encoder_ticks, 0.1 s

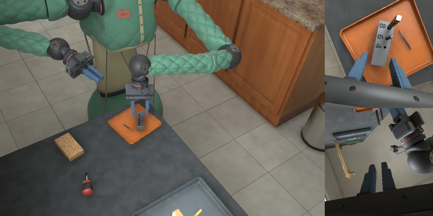R joints 51 96 -49 143 -145 22 -118, 609 -344 207, 86 47 -23, -48 88 1, 13. L joints 75 10 -74 104 -118 99 62, 693 -210 37, 27 -12 -96, -41 -91 0, 46. Torso joints 485. Camera 1574 -622 1057, -60 36 -71, 47 88 5
2628,3141,1491,3673,393,2302,707,13,2904,2161,1210,3228,710,3171,2757,46,485

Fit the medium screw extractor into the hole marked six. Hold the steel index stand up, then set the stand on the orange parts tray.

2628,3142,1489,3673,390,2301,710,13,2943,2159,1222,3231,752,3187,2768,70,486
